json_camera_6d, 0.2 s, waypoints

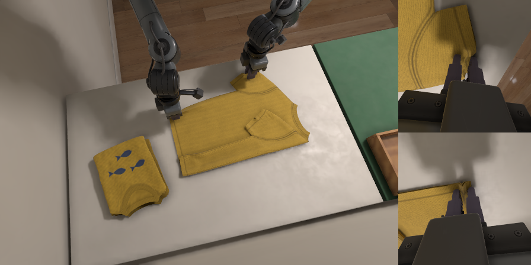R -84 -64 820, 4 34 94, -25 -91 34, 11. L 187 -217 865, 3 33 94, -25 -91 33, 14. Base. Camera 764, -3 -33 -94
{"right": {"position": [-0.084, -0.064, 0.820], "rotation": [-0.968, 0.245, -0.052, -0.248, -0.907, 0.339], "gripper": 0.011}, "left": {"position": [0.187, -0.217, 0.865], "rotation": [-0.969, 0.243, -0.051, -0.246, -0.913, 0.326], "gripper": 0.014}, "base": [0.000, 0.000, 0.000]}

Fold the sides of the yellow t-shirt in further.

{"right": {"position": [-0.083, -0.061, 0.822], "rotation": [-0.967, 0.249, -0.048, -0.250, -0.909, 0.333], "gripper": 0.009}, "left": {"position": [0.189, -0.213, 0.865], "rotation": [-0.969, 0.243, -0.054, -0.247, -0.909, 0.335], "gripper": 0.009}, "base": [0.000, 0.000, 0.000]}
